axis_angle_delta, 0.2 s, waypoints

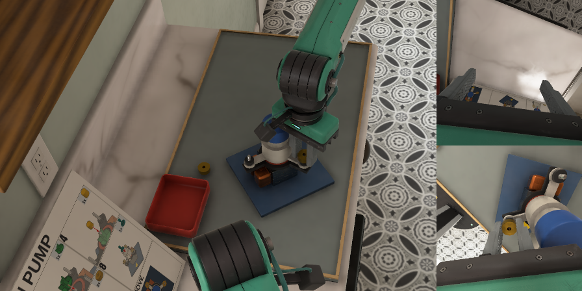R 497 -190 113, 0 0 -100, 82 -57 0, 23. L 573 185 209, 0 0 -100, 0 100 0, 110. Base. Camera 495 464 980, 15 -60 -78, -99 -11 -10

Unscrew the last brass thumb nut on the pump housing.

right position: 0.0 0.0 0.0; rotation: 0.02 0.00 1.00 28.0; gripper: 0.0
left position: 0.0 0.0 0.0; rotation: -0.04 -1.00 -0.07 0.1
base: 0.0 0.0 0.0
